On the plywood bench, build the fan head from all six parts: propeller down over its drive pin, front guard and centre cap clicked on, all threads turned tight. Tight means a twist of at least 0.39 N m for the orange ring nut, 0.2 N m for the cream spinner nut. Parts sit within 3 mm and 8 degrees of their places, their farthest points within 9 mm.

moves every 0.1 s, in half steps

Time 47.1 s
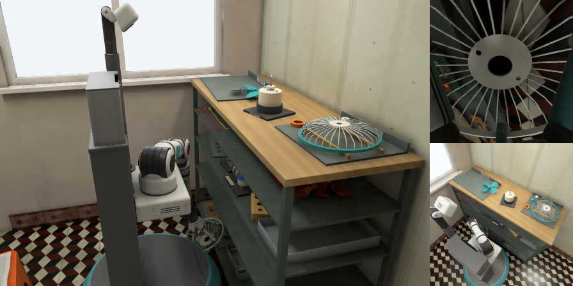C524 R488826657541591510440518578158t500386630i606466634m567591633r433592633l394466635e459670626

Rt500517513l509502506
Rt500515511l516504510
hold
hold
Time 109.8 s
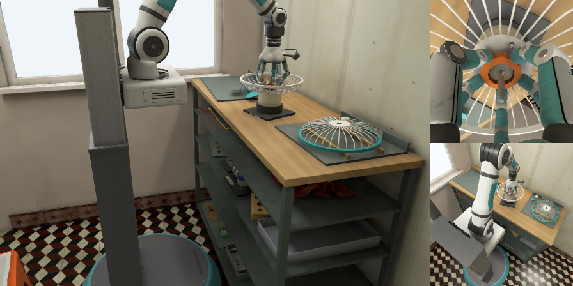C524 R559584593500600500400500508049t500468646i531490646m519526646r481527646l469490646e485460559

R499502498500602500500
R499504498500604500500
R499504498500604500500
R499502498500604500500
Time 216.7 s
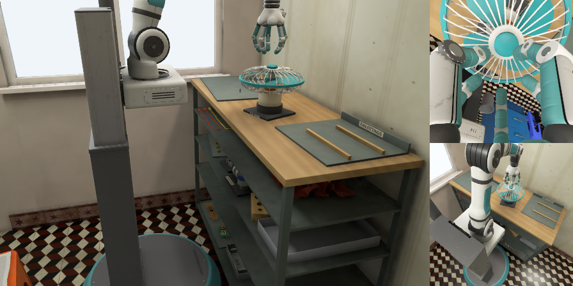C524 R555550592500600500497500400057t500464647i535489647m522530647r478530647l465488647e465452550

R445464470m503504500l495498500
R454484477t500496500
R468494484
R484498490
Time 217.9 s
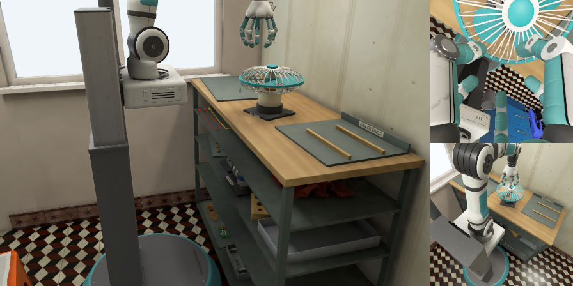C524 R543543586500600500497500400070t500457647i541487646m525535647r475534646l460487647e454450545

hold
hold
hold
hold
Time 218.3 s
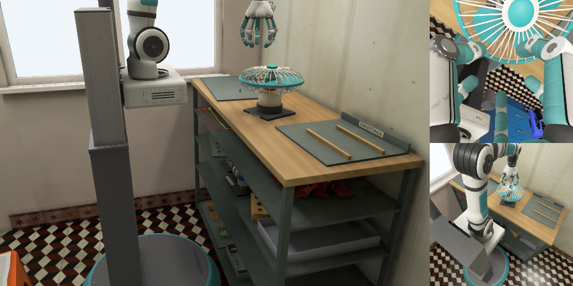C524 R543543586500600500497500400070t500457647i541487646m525535647r475534646l460487647e454450545

done
